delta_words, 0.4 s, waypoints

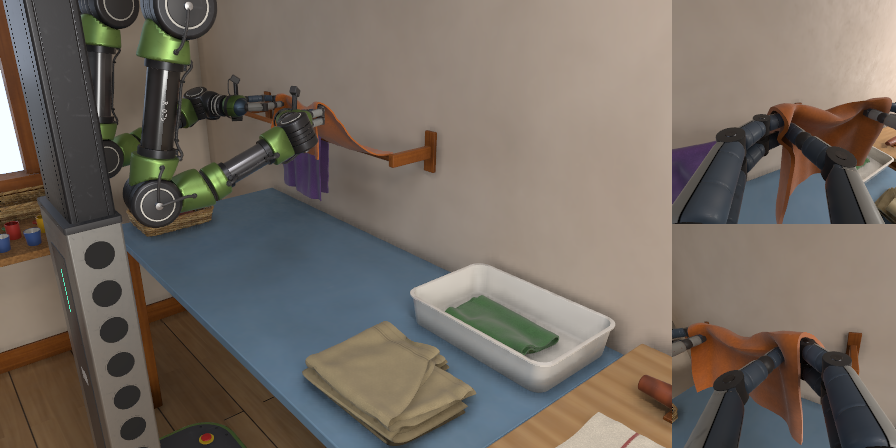R -62 312 1532, 43 1 90, 91 0 -43, 0, tips 0 -6 146, 12 6 147, -12 5 147. L -173 315 1684, 99 0 14, 14 0 -99, 0, tips 0 7 146, 12 -6 147, -12 -6 147. Base. Camera 811, -1 38 93, 100 3 0

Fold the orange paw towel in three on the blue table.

R left 42 up 40 near 32 ccw 1t500531480i500476487m500476487 L left 42 up 42 near 30 cw 1t500469480i500523486m500525486
